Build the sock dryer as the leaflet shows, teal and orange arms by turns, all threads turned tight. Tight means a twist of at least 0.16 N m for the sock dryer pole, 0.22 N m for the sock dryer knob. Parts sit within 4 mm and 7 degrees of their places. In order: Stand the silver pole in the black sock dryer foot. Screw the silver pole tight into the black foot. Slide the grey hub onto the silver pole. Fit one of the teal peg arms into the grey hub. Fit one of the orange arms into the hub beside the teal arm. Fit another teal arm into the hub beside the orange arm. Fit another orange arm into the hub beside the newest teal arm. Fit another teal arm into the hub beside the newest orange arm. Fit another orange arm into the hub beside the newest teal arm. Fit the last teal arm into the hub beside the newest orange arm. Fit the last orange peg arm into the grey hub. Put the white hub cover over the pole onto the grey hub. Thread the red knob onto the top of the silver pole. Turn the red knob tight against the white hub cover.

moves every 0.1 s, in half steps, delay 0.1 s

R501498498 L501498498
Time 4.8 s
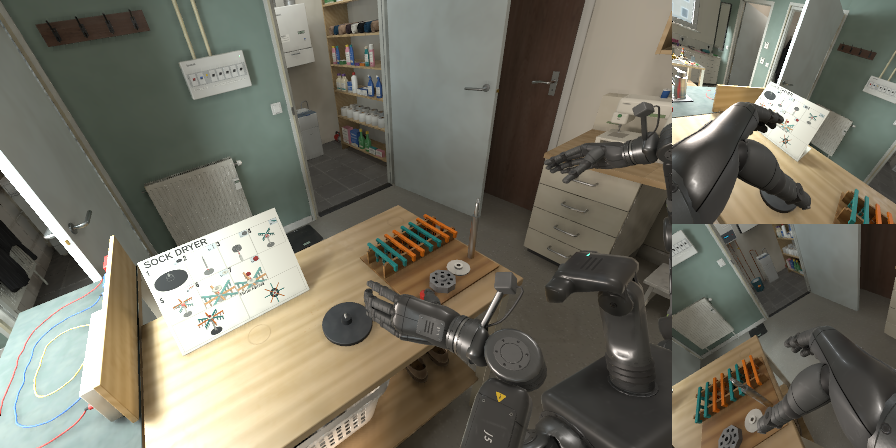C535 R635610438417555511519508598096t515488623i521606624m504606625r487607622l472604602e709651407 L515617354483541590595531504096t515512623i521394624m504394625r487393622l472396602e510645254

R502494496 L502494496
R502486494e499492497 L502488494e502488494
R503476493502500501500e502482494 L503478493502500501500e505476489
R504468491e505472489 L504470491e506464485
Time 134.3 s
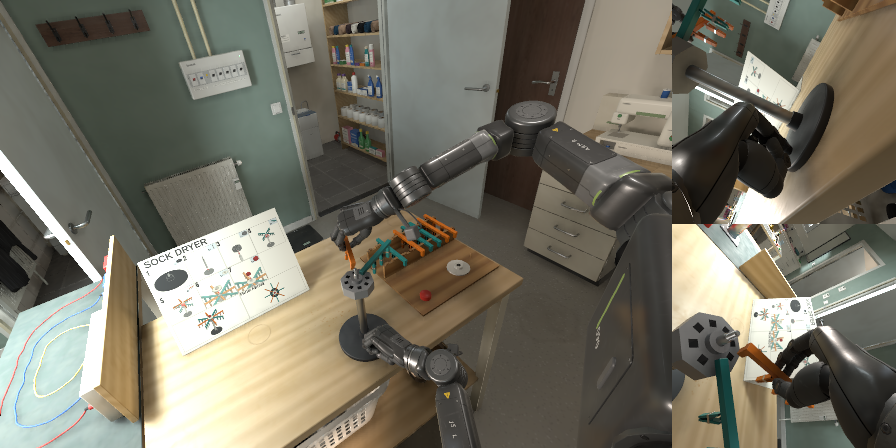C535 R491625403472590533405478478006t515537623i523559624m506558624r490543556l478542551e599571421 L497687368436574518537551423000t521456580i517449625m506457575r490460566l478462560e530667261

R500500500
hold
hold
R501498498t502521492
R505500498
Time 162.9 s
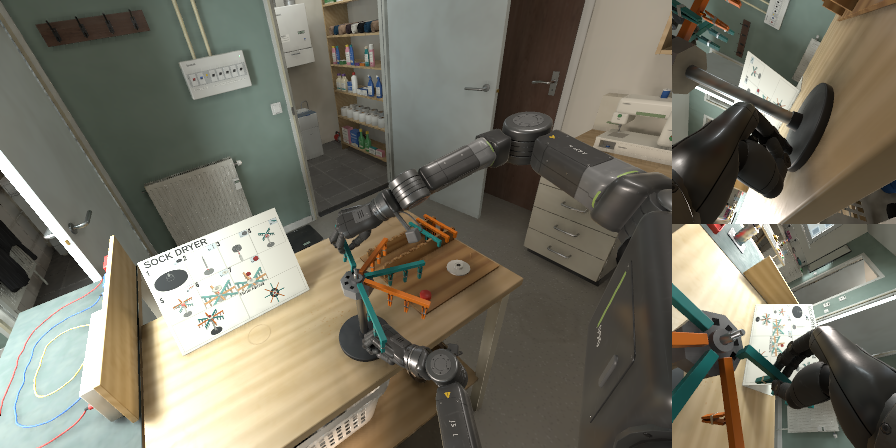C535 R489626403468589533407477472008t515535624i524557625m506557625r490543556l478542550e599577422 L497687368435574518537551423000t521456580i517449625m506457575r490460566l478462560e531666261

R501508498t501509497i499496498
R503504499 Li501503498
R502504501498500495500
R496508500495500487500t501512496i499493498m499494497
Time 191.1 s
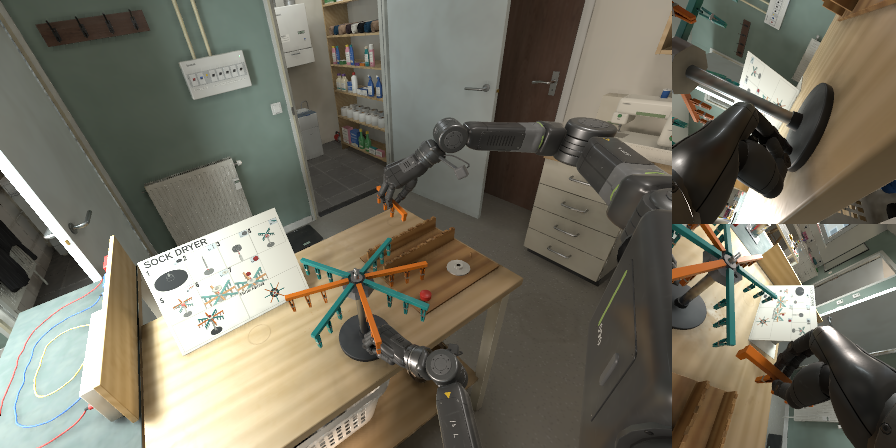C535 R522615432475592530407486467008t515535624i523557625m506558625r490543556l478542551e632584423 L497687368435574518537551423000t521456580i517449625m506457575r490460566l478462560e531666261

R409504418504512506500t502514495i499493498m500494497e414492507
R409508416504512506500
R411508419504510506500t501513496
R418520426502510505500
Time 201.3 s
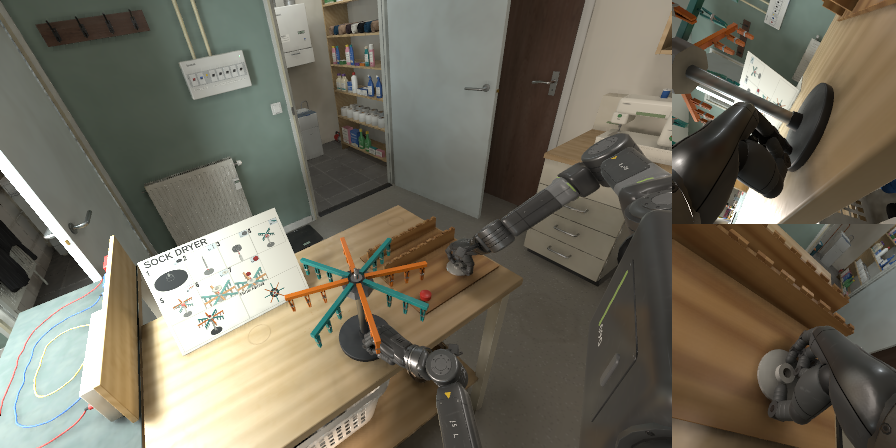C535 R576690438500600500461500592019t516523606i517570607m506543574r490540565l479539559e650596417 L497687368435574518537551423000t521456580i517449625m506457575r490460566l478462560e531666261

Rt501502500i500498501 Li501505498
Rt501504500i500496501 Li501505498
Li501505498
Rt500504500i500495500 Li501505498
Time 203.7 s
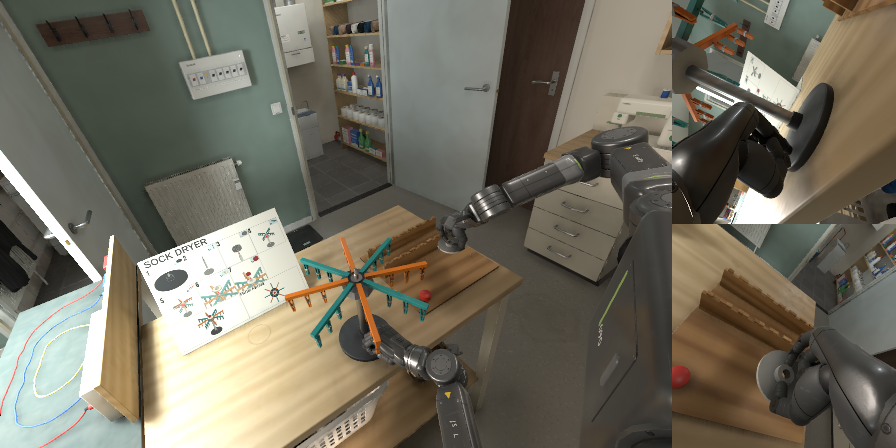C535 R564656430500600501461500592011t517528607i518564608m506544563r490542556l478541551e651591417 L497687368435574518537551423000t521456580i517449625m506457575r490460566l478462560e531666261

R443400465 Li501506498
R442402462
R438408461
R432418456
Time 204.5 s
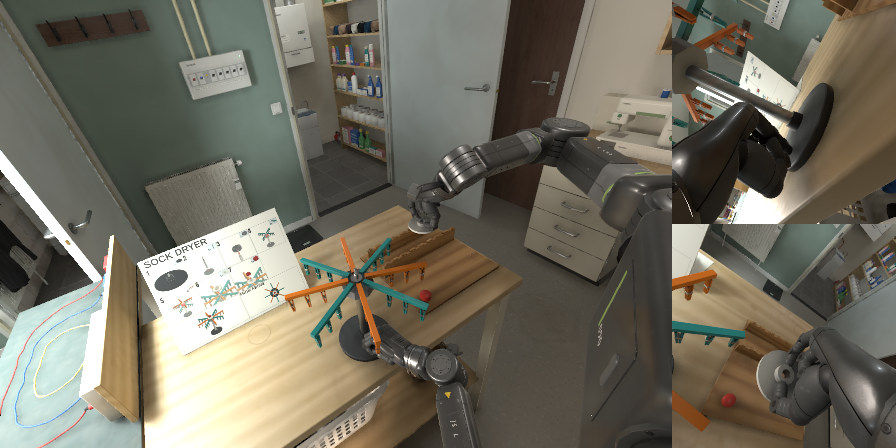C535 R538623412500600500461500592011t517528607i518564608m506545562r490543555l478542550e620583424 L497687368435574518537551423000t521456580i517449625m506457575r490460566l478462560e531666261

R401490436499500502500
R400498434e382486476
R400500434e390470469
R402498435e392468459
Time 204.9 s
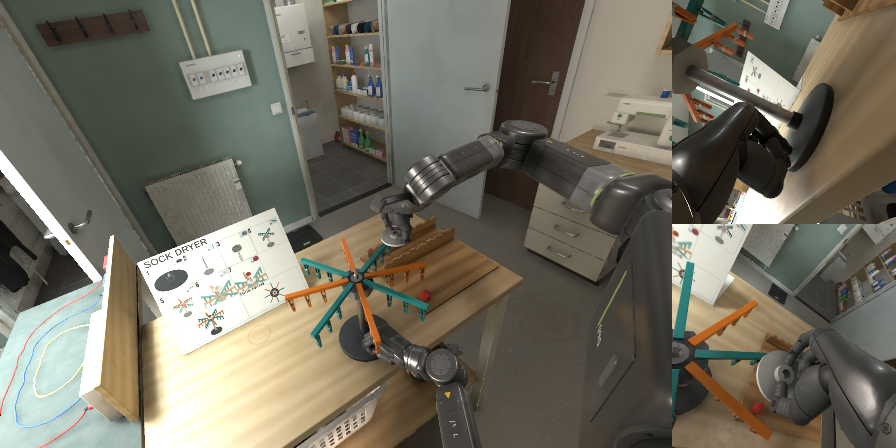C535 R518621399500600500461500592011t517528607i518564608m506545562r490543555l478542550e596580422 L497687368435574518537551423000t521456580i517449625m506457575r490460566l478462560e531666261

R405498436e397480452
R411500438
R422502448
R446514464 Li501505498
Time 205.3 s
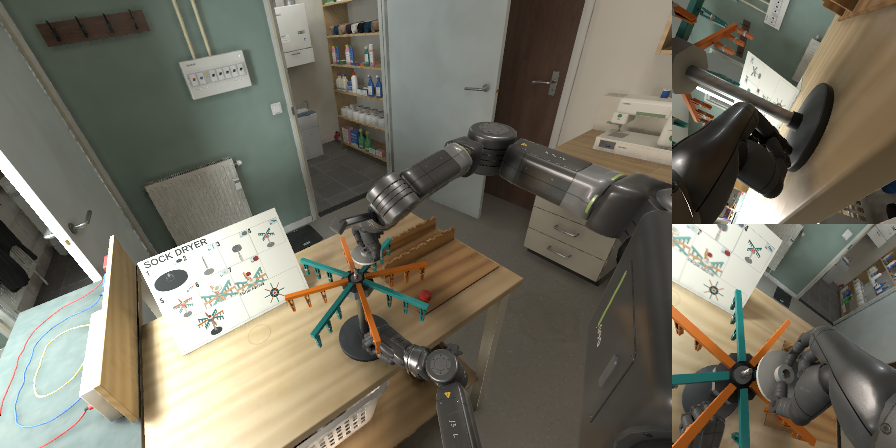C535 R500621386500600500461500592011t517528607i518564608m506545562r490543555l478542550e574576412 L497687368436574519537551423000t521456580i517449625m506457575r490460566l478462560e531666261

R467522480 Li501505498
R486518492 Li501505498
Li501505498
Li501505498
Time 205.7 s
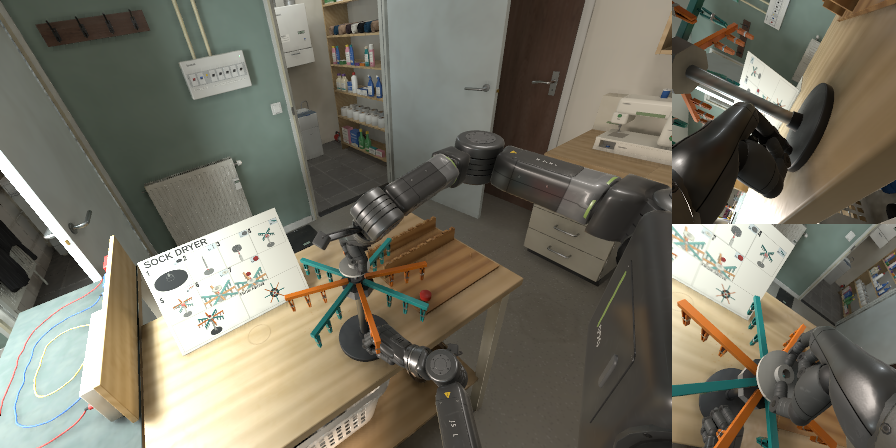C535 R494624382500600500461500592011t517528607i518564608m506545562r490543555l478542550e567578407 L497687368436574519537551423000t521456580i517450625m506457575r490460566l478462560e531666261

Li501505498
hold
R500502500
R502506501498500499500
R501510503
R499514502498500499500
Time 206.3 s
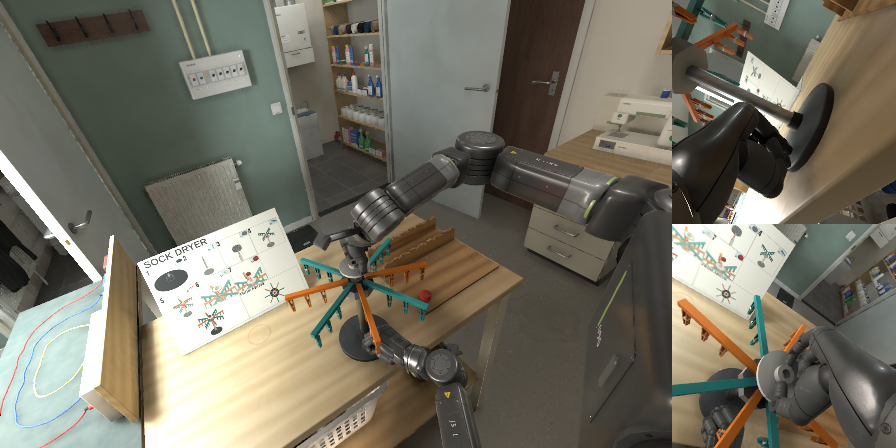C535 R494625382500600500461500592011t517528607i518564608m506545562r490543555l478542550e567578408 L497687368436574519537551423000t521456580i517450625m506457575r490460566l478462560e531666261

R498518499 Li501504498
R498518499
R500518500 Li501504498
R500516500 Li501504498
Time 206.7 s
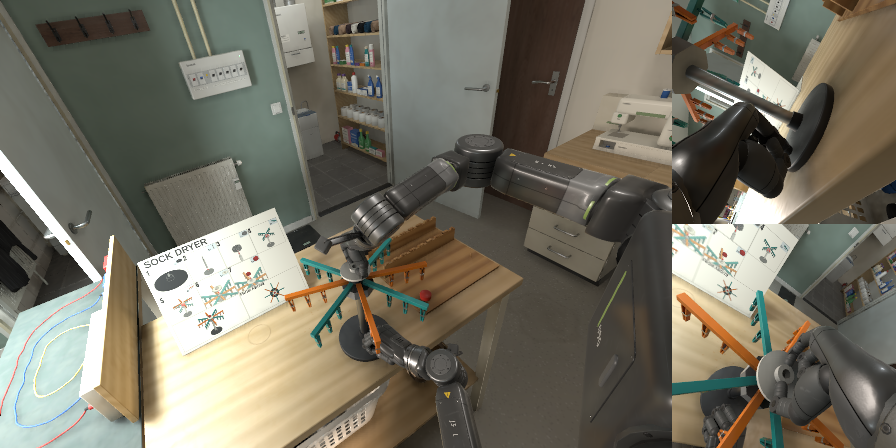C535 R494628383500600499461501592011t517528607i518564608m506545562r490543555l478542550e567580408 L497687368436574519537551423000t521456580i517450625m506457575r490460566l478462560e531666261

R500516500 Li501504498
R499514497 Li501504498
R499512497 Li501504498
R498510499
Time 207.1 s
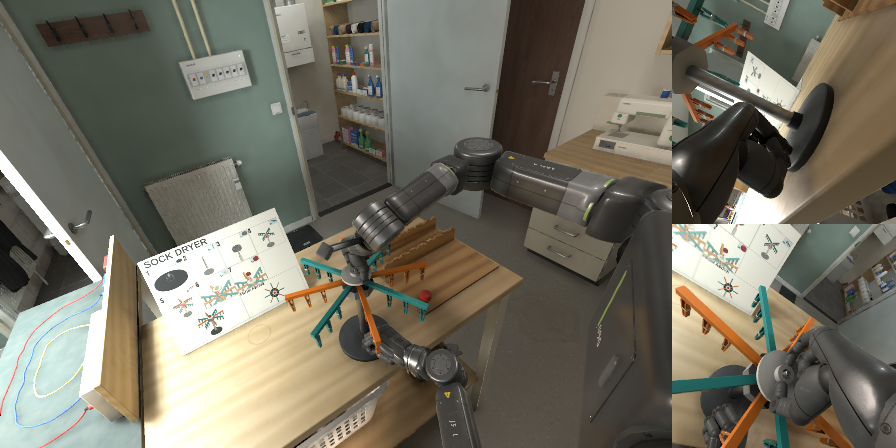C535 R494632383500600499461501592011t517528607i518564608m506545562r490543555l478542550e567582408 L497687368436574519537551423000t521456580i517450625m506457575r490460566l478462560e531666261

R500506500
R500502500
hold
Li501504498
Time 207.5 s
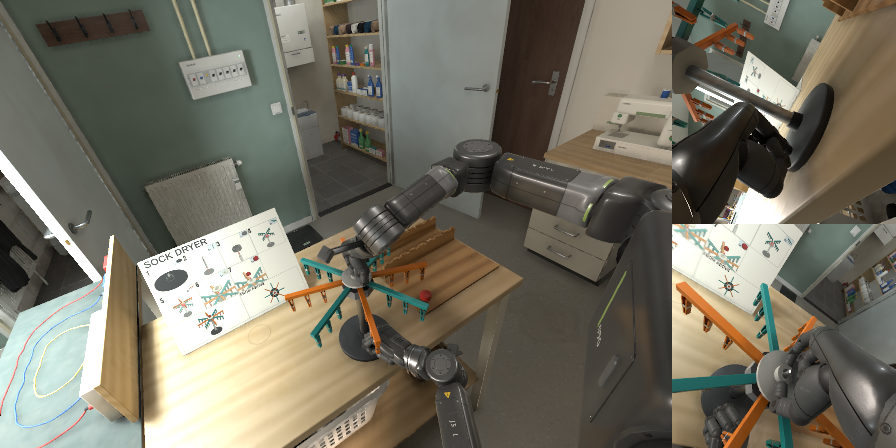C535 R494633383500600499461501592011t517528607i518564608m506545562r490543555l478542550e567583408 L497687368436574519537551423000t521456580i517450625m506457575r490460566l478462560e531666261

Li501504498
Rt500502499i501496499 Li501504498
R498498499t500501500i500499500 Li501504498
R498492499t500499500i500501500 Li501503498
R500474500t500498500i500501500e504480502
R506456502500498500500t500497500i500502500e509470504
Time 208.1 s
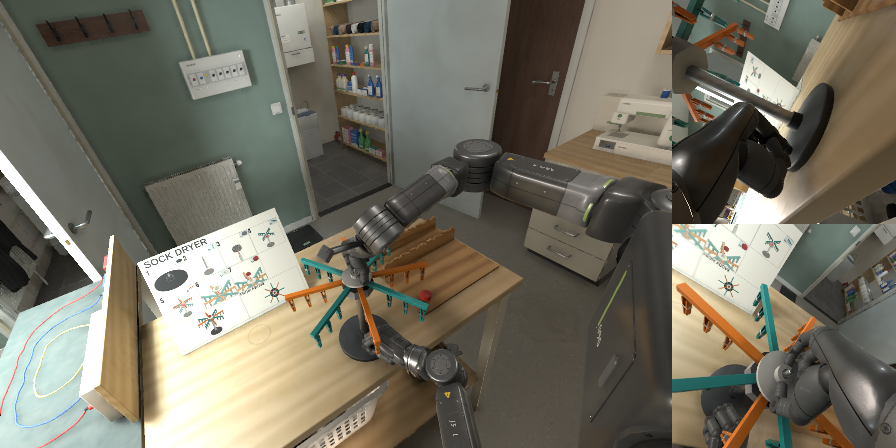C535 R494632383500600499461501592013t517528607i518565608m506545562r490543555l478542550e567583408 L497687368436574519537551423000t521456580i517450625m506457575r490460566l478462560e531666261

R526452515500486500500t500497500i500502500
R549462527500474500500t499494500i499507499m500499502r500499502l500499501
R570476540500466500500t499494500i499508499m500498507r500498504l500499503
R582492548500462500500m500498507r500496505l501498506
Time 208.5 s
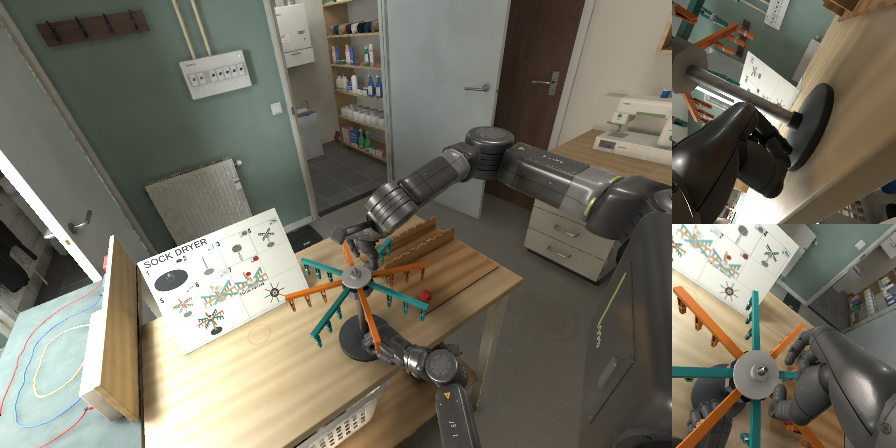C535 R501624386500600499450501587020t517522607i517570608m506545563r490543556l478542551e574578412 L497687368436574519537551423000t521456580i517449625m506457575r490460566l478462560e531666261

R586500549500460500500t500498499i499503500m500499507r500498506l501499504
R583500546500458500500m500500505l501498504e635510540
R583500546500458500500m500500504l501498503e639506526
R582498548500458500500r500500502
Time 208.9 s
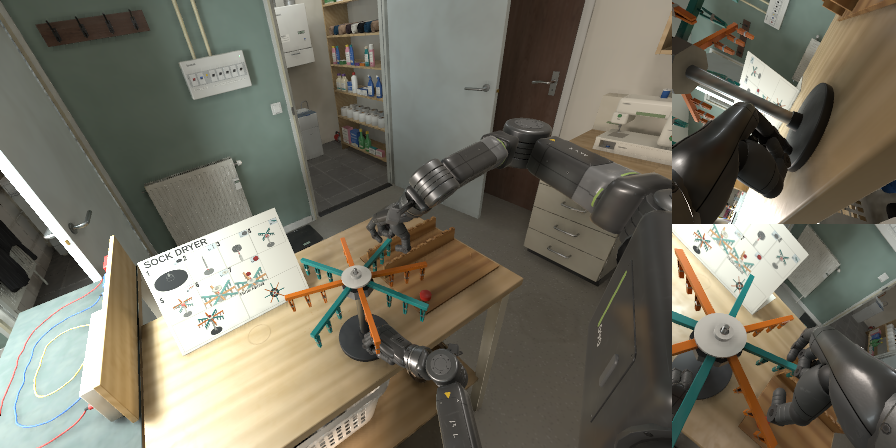C535 R518624396500600499428500569024t516519606i516574607m506543572r490540563l479539557e598580422 L497687368435574518537551423000t521456580i517449625m506457575r490460566l478462560e531666261

R584500548500458500500r500500502l500500502
R582500548500458500500r500500502
R583508546500458500500r500500502
R577522543500460500500m500501501
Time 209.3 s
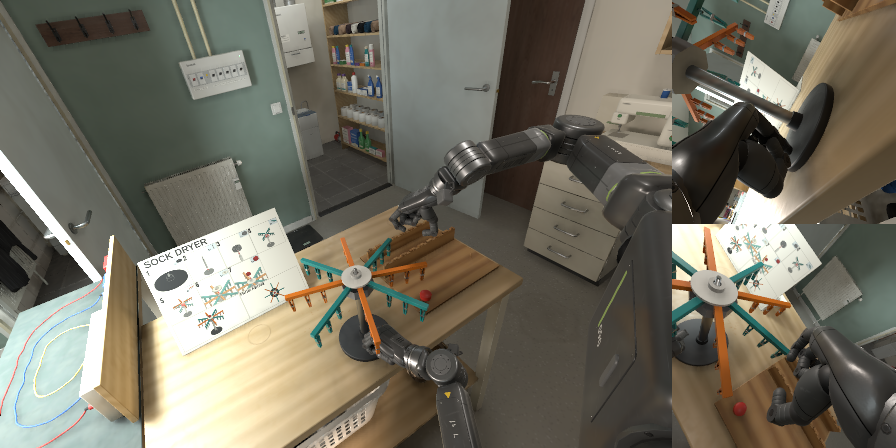C535 R535624406500600499411500546024t516519606i516574607m506543574r490540565l479539559e627583424 L497687368435574518537551423000t521456580i517449625m506457575r490460566l478462560e531666261

R564554538501464498500
R545584528503470499500
R521606513500482500500
R499614502500492500500
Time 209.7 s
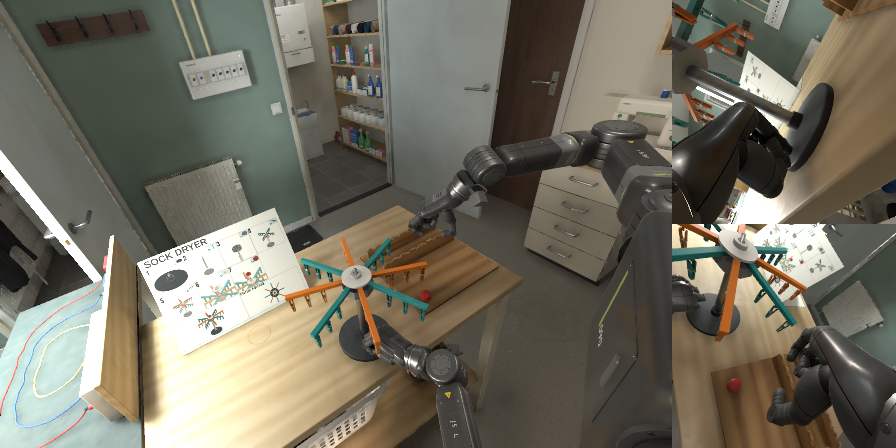C535 R547636413500600500403500524025t516519606i516574607m506544574r490540566l479539559e647587418 L497687368435574518537551423000t521456580i517449625m506457575r490460566l478462560e531666261

R487616495
R482618492e469520513
R481614490
R481610490
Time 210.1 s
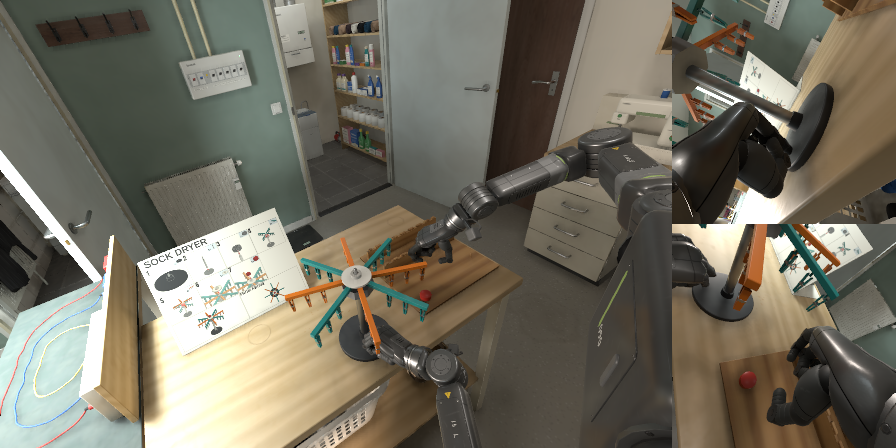C535 R545660412500600500402500522025t516519606i516574607m506544575r490540566l479539559e645591419 L497687368435574518537551423000t521456580i517449625m506457575r490460566l478462560e531666261

R482594490
R484574491
R489540495
R494514498
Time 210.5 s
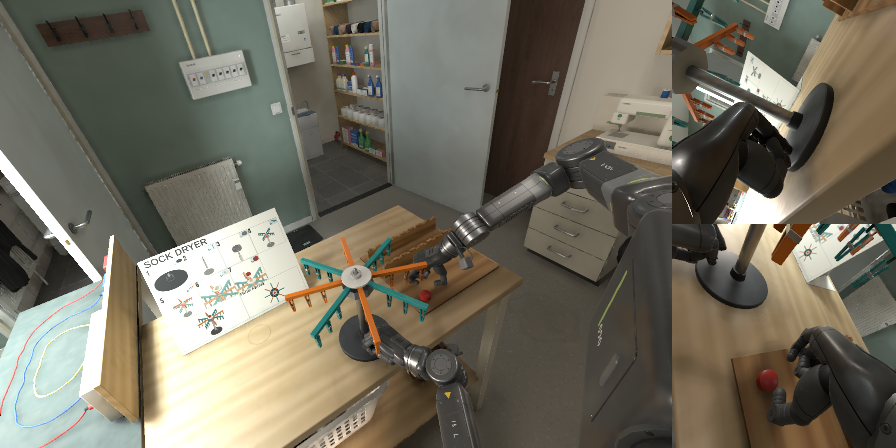C535 R542678410500600500402500522025t516519606i516574607m506544575r490540566l479539559e637598421 L497687368435574518537551423000t521456580i517449625m506457575r490460566l478462560e531666261

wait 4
R497498501
Li501504498
R496498500
hold
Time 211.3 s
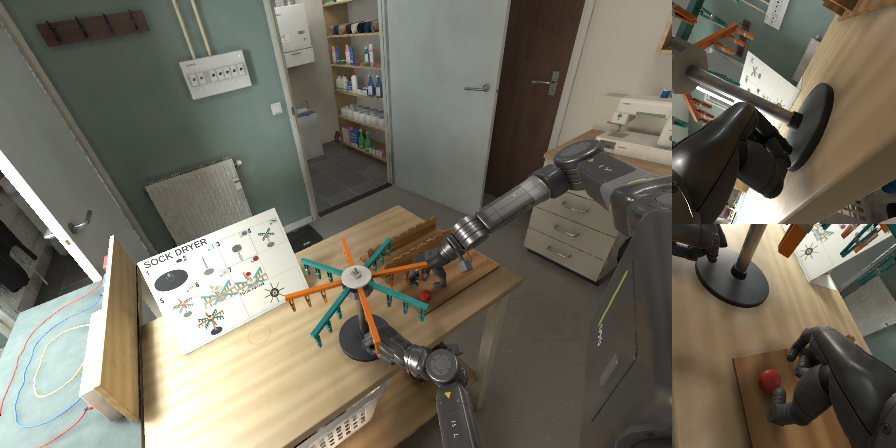C535 R542678410500600500402500522025t516519606i516574607m506544575r490540566l479539559e636599421 L497687368435574518537551423000t521456580i517449625m506457575r490460566l478462560e531666261

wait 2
Ri500500501
Rt501498505i500504507m500500505
Rt501490514i501514516m499506525
Rt501479517i505525516m499531545
Rt500473512i507525509m500557544
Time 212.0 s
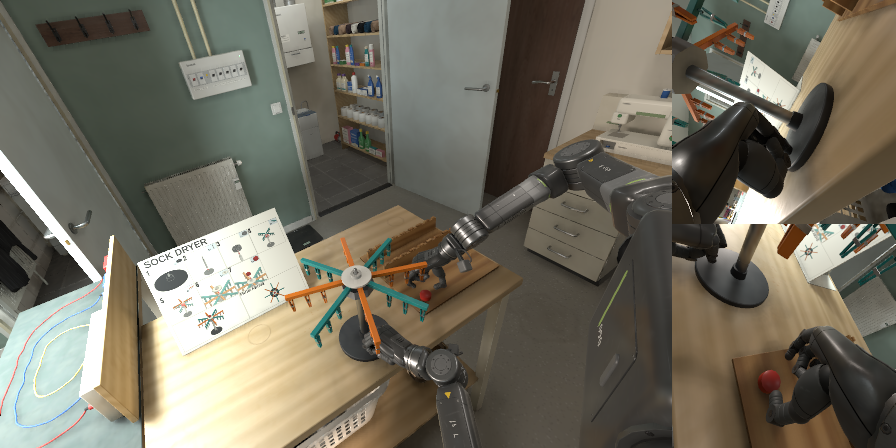C535 R542678410500600500402500522036t517514616i516584620m505545590r490540566l479539559e636599421 L497687368435574518537551423000t521456580i517449625m506457575r490460566l478462560e531666261

Rt499479504i504515501m501551526 Li501504498
Rt498489499i503506499m501533505
Rt498496499m501514499
hold
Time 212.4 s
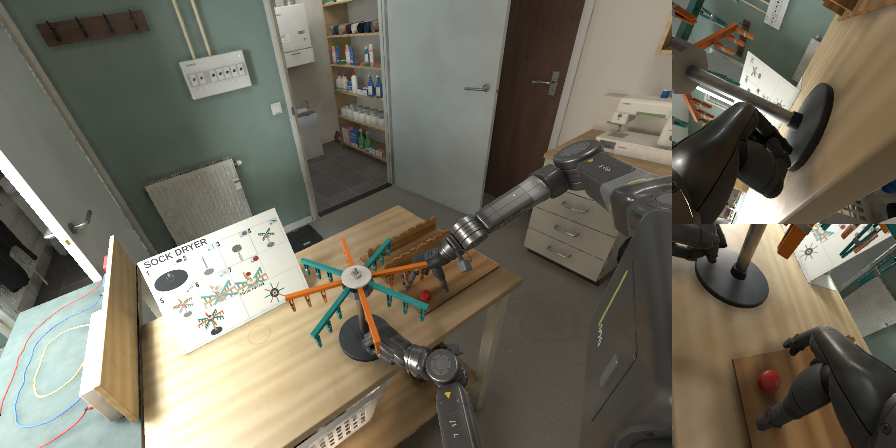C535 R542678410500600500402500522096t516489623i522603625m506601625r490540566l479539559e636599421 L497687368435574518537551423000t521456580i517449625m506457575r490460566l478462560e531666261

Rm500504500
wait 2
R498510499t500503501i500496501m500496500
R500520500t500509501i500490501m500490500
R500528500498498499500t500511501i500488500m500488500
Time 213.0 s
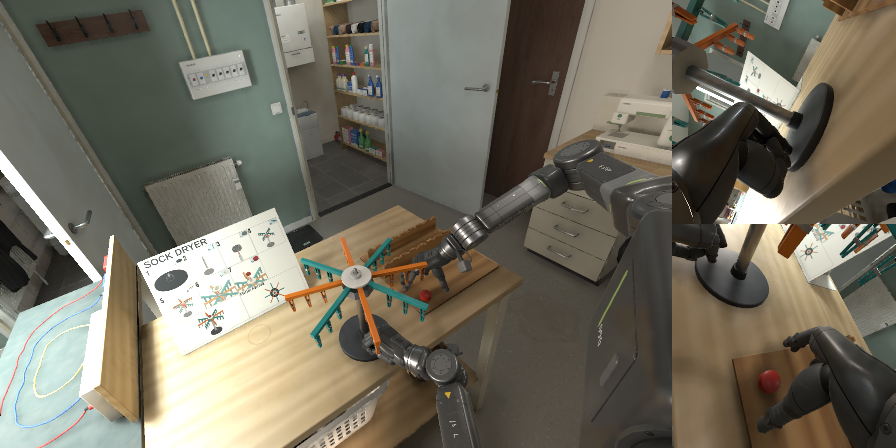C535 R542679410500600500402500522096t515489623i523604625m506605625r490540566l479539559e636599421 L497687368435574518537551423000t521456580i517449625m506457575r490460566l478462560e531666261

R498528499t500512500m500488500 Li501505498
R498524499t500511500i501492499m500488500
R498516499t500512500i501489500m500488500
R498508499t500514500i500487500m500488500
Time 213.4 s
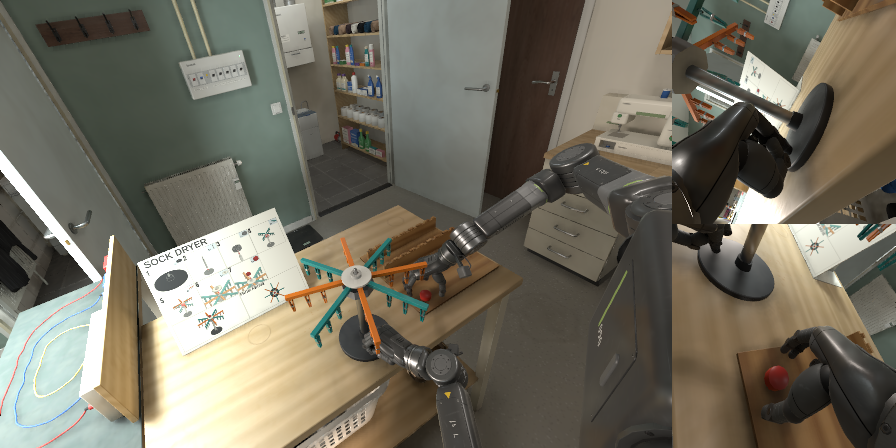C535 R542685410500600499402500521073t515503624i523591625m506590625r490540566l479539559e635601421 L497687368435574518537551423000t521456580i517449625m506457575r490460566l478462560e531666261

R498502499t500512500i500488500m500488500
Rt500511500i500488500m500488500
Rt500509500i500488500m500488500
Rt500509500i500495500m500495500
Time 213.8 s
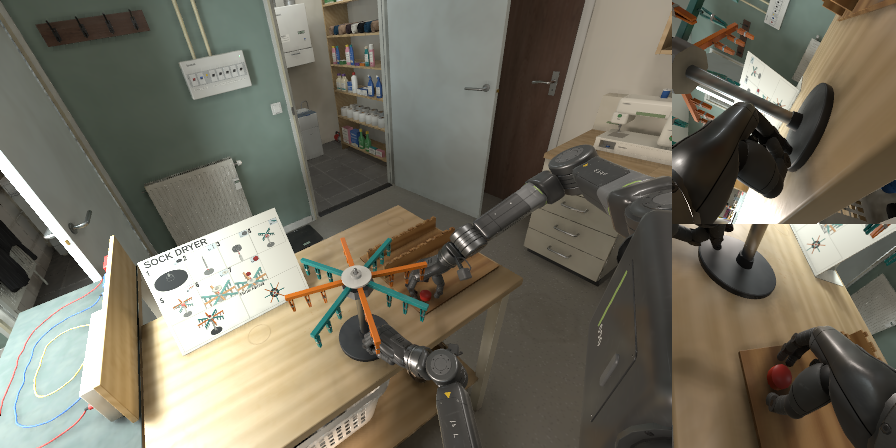C535 R542686410500600499402500521043t515517624i524575625m506575625r490540566l479539559e634602421 L497687368435574518537551423000t521456580i517449625m506457575r490460566l478462560e531666261

Rt500503500i500495500m500495500
Rt500503500i500498500m500498500
Rt501507498i499496499m500496499
Rt502524493i498489497m499490496r500501498l500501498
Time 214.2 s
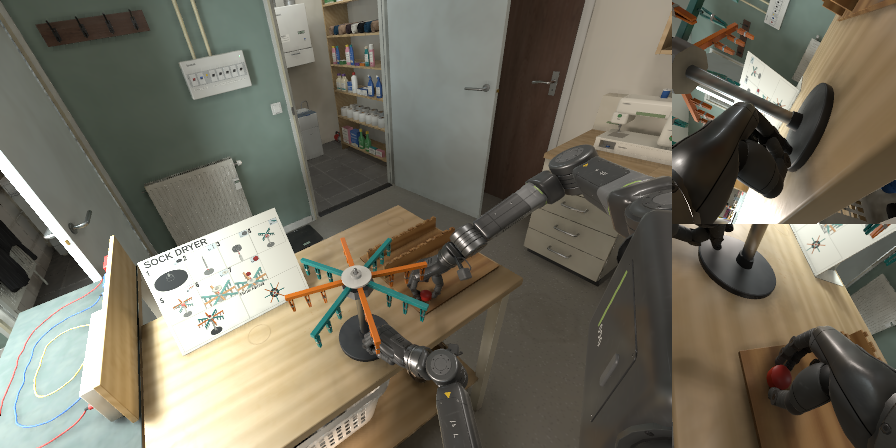C535 R542686410500600499402500521029t515524625i524568625m506568625r490540566l479539559e634602421 L497687368435574518537551423000t521456580i517449625m506457575r490460566l478462560e531666261

Rt504536485i498483494m499484492r500500497l501500497
Rt503530489i498484495m499485494l501501497 Li501504498
R498496499t502526491r500500497l501501498
R498490499t502524492i498486496m500487495r500500497l501501498
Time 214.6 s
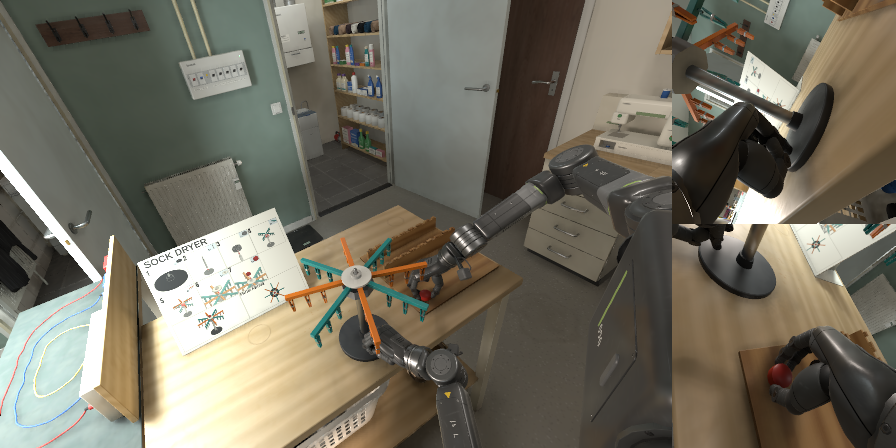C535 R542686410500600499402500521024t516528624i524567625m505567625r490540563l479540556e634602421 L497687368435574518537551423000t521456580i517449625m506457575r490460566l478462560e531666261

R497484501t501521494i498488497m501489497l500500498
R497478501t501516496i499491498m501492498r500500497l500500498
R500468500t500511497i499493498m501494498l500500498
R507456503t500508498i499495499m500495498r500501497l500501498
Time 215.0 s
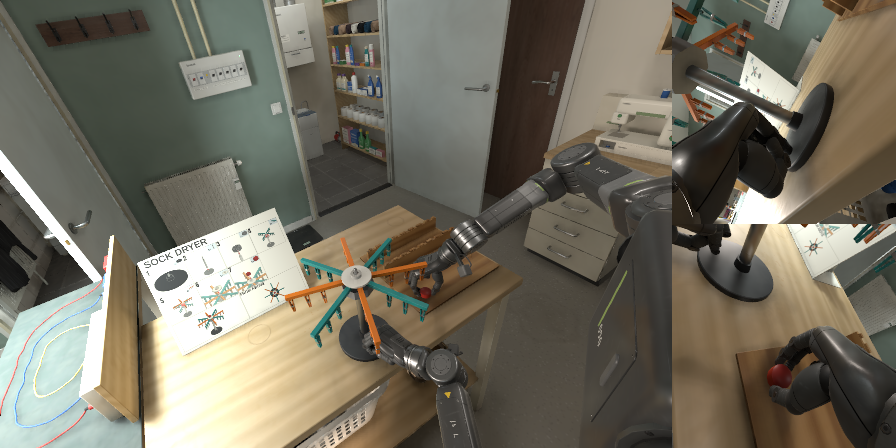C535 R542682410500600499402500521026t515526624i524567625m506567625r490540560l479540554e635601421 L497687368435574518537551423000t521456580i517449625m506457575r490460566l478462560e531666261

R512438507t500506499i499496499m500496499l500501498
R514416508i499497499m500497499
R512398507t500510498i499495499m500495499r499501499l500501499
R510388507t500511497
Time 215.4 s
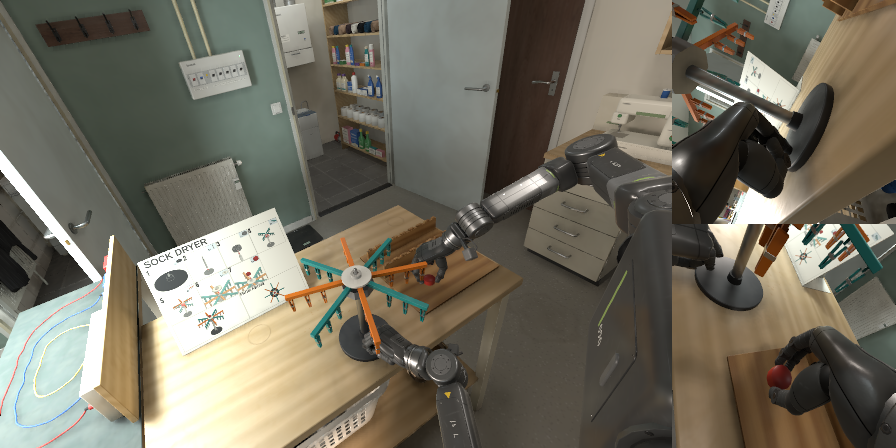C535 R545669412500600499402500521027t515525624i524567625m506567625r490541558l479541552e641596420 L497687368435574518537551423000t521456580i517449625m506457575r490460566l478462560e531666261

R508384506r500501499
R507384505t501510498m500495498r500501499
R507384505
R507386505
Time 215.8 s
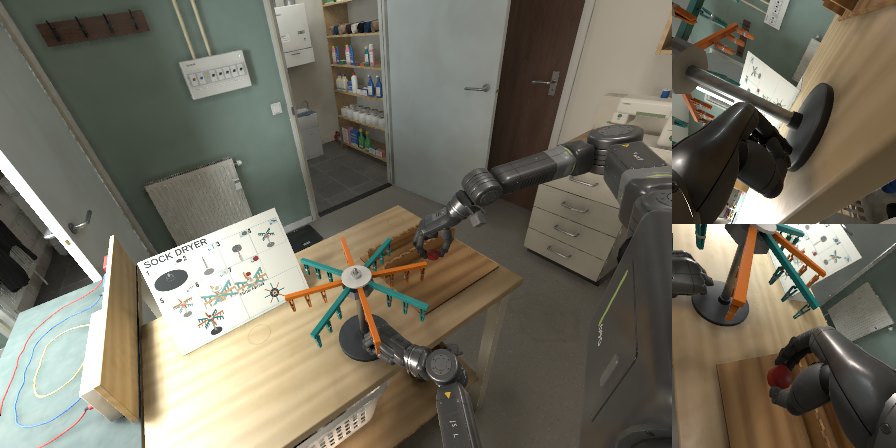C535 R548645413500600499402500521026t515525624i524567625m506567625r490542557l478542551e648590418 L497687368435574518537551423000t521456580i517449625m506457575r490460566l478462560e531666261

R498386499501494498500e500474500 Le499500497
R483388493501486498500
R466404483501476498500
R449436472498466499500
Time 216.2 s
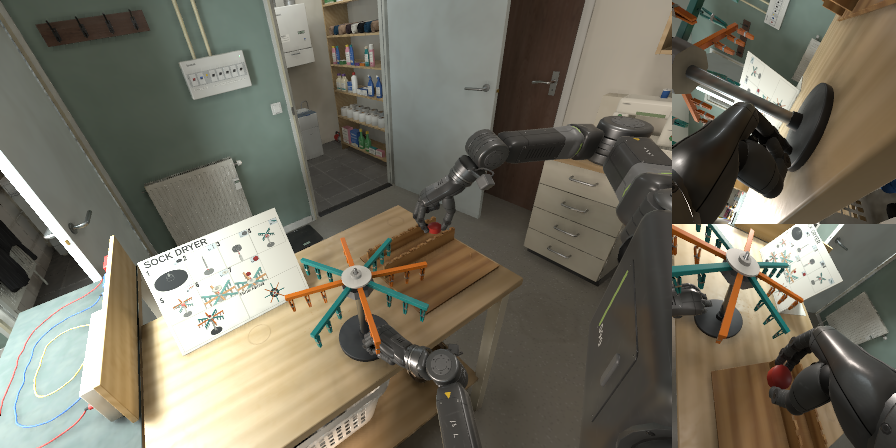C535 R547623413500600500401500515026t515525624i524567625m506567625r490542556l478542551e648585418 L497687368435574518537551423000t521456580i517449625m506457575r490460566l478462560e530666261

R438468467498462499500
R432486465500460500500
R430496464500460500500
R431500462500460500500
